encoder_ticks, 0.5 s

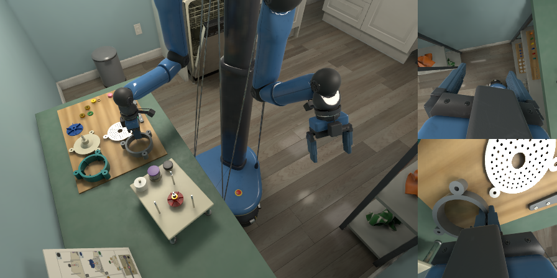R joints 5 -10 108 0 -98 40, 372 -241 44, 0 0 -100, -71 -70 0, 9. L joints 58 -9 145 0 -109 -18, 254 496 267, 24 40 -88, 66 -73 -15, 94. Torso joints 839. Base. Camera 838 447 930, -52 -35 -78, -52 86 -4
2103,1935,3277,2045,931,2507,9,2709,1948,3702,2046,811,1842,94,839,0,0,2048

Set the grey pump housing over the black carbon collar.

1981,2022,3340,2049,780,2531,0,2710,1948,3702,2046,812,1842,94,839,0,0,2048
